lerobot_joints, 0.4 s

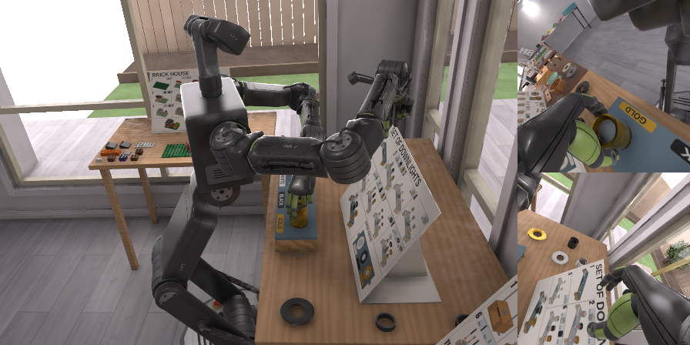R joints 106 50 -84 97 104 -71 0, 503 -161 1178, -1 -1 -100, 64 77 -1, 65, tips 15 7 124, 24 87 125, 6 87 126, -10 40 66, -22 39 59. L joints 78 4 -94 108 93 -57 -27, 229 -136 944, 1 4 -100, 59 80 3, 62, tips 15 -8 124, 24 -85 125, 7 -85 125, -10 -39 63, -21 -39 58. Torso joints 463. Base. Camera -52 -1200 1752, 13 84 -52, 98 -21 -8
{"right_j1.pos": 106.5, "right_j2.pos": 49.6, "right_j3.pos": -84.0, "right_j4.pos": 96.8, "right_j5.pos": 103.5, "right_j6.pos": -70.5, "right_j7.pos": -0.3, "right_grip.pos": 68, "right_thumb_x.pos": 15.3, "right_thumb_y.pos": 6.6, "right_thumb_z.pos": 124.4, "right_index_x.pos": 24.1, "right_index_y.pos": 86.7, "right_index_z.pos": 125.2, "right_middle_x.pos": 6.0, "right_middle_y.pos": 87.2, "right_middle_z.pos": 125.7, "right_ring_x.pos": -10.0, "right_ring_y.pos": 39.9, "right_ring_z.pos": 65.7, "right_little_x.pos": -21.6, "right_little_y.pos": 38.7, "right_little_z.pos": 59.0, "left_j1.pos": 78.0, "left_j2.pos": 4.1, "left_j3.pos": -94.2, "left_j4.pos": 107.6, "left_j5.pos": 92.7, "left_j6.pos": -57.1, "left_j7.pos": -26.9, "left_grip.pos": 65, "left_thumb_x.pos": 14.6, "left_thumb_y.pos": -7.7, "left_thumb_z.pos": 124.3, "left_index_x.pos": 23.6, "left_index_y.pos": -85.3, "left_index_z.pos": 125.2, "left_middle_x.pos": 6.7, "left_middle_y.pos": -84.8, "left_middle_z.pos": 125.1, "left_ring_x.pos": -9.8, "left_ring_y.pos": -38.9, "left_ring_z.pos": 63.1, "left_little_x.pos": -21.3, "left_little_y.pos": -39.5, "left_little_z.pos": 57.7, "t1.pos": 463.3, "forward.pos": 0.0, "left.pos": 0.0, "turn_left.pos": 0.0}

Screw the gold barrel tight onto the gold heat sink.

{"right_j1.pos": 106.4, "right_j2.pos": 49.7, "right_j3.pos": -84.0, "right_j4.pos": 96.8, "right_j5.pos": 103.5, "right_j6.pos": -70.5, "right_j7.pos": -0.3, "right_grip.pos": 68, "right_thumb_x.pos": 15.4, "right_thumb_y.pos": 6.3, "right_thumb_z.pos": 124.4, "right_index_x.pos": 24.0, "right_index_y.pos": 86.9, "right_index_z.pos": 125.2, "right_middle_x.pos": 6.0, "right_middle_y.pos": 87.4, "right_middle_z.pos": 125.7, "right_ring_x.pos": -10.0, "right_ring_y.pos": 39.9, "right_ring_z.pos": 65.7, "right_little_x.pos": -21.3, "right_little_y.pos": 38.7, "right_little_z.pos": 59.1, "left_j1.pos": 62.5, "left_j2.pos": 6.7, "left_j3.pos": -87.0, "left_j4.pos": 123.6, "left_j5.pos": 47.8, "left_j6.pos": -73.6, "left_j7.pos": 30.7, "left_grip.pos": 65, "left_thumb_x.pos": 14.6, "left_thumb_y.pos": -8.1, "left_thumb_z.pos": 124.3, "left_index_x.pos": 23.6, "left_index_y.pos": -85.5, "left_index_z.pos": 125.2, "left_middle_x.pos": 6.7, "left_middle_y.pos": -85.0, "left_middle_z.pos": 125.2, "left_ring_x.pos": -9.9, "left_ring_y.pos": -39.2, "left_ring_z.pos": 64.5, "left_little_x.pos": -21.4, "left_little_y.pos": -39.1, "left_little_z.pos": 59.2, "t1.pos": 463.7, "forward.pos": -0.1, "left.pos": 0.0, "turn_left.pos": 0.0}
